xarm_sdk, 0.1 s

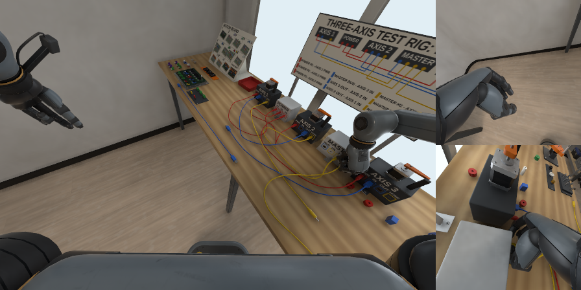R 441 -512 34, 37 -3 -93, -92 -14 -36, 0, tips 10 36 106, 24 52 110, 6 45 64, -14 43 57. L 421 403 284, -1 -25 -97, -41 -88 23, 20, tips 16 -28 124, 25 -65 124, 6 -65 124, -13 -41 66. Base. Camera 124 3 557, 62 0 -78, 1 -100 0
right.set_servo_cartesian([440.7, -512.4, 34.2, -158.6, -4.8, -83.1])
right.set_gripper_position(0)
right.move_thumb(10.4, 35.9, 106.4)
right.move_index(24.4, 52.3, 110.1)
right.move_middle(5.6, 44.7, 63.8)
right.move_ring(-13.6, 43.0, 56.6)
left.set_servo_cartesian([420.5, 403.4, 283.6, 166.4, -5.3, -23.9])
left.set_gripper_position(175)
left.move_thumb(16.3, -28.4, 124.0)
left.move_index(25.1, -64.6, 124.3)
left.move_middle(5.6, -64.6, 124.3)
left.move_ring(-13.2, -40.7, 66.3)
base.move(0.0, 0.0, 0.0)

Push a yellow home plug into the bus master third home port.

right.set_servo_cartesian([441.6, -514.6, 33.6, -158.5, -4.7, -82.9])
right.move_thumb(11.0, 34.4, 106.4)
right.move_index(24.4, 53.1, 109.8)
right.move_middle(5.6, 44.6, 63.9)
right.move_ring(-13.5, 42.8, 55.9)
left.set_servo_cartesian([421.7, 401.5, 283.9, 166.4, -5.1, -23.9])
left.move_thumb(16.4, -28.5, 124.0)
left.move_index(25.5, -65.3, 124.4)
left.move_middle(5.6, -65.3, 124.4)
left.move_ring(-13.4, -40.8, 65.8)
base.move(0.1, 0.0, 0.0)
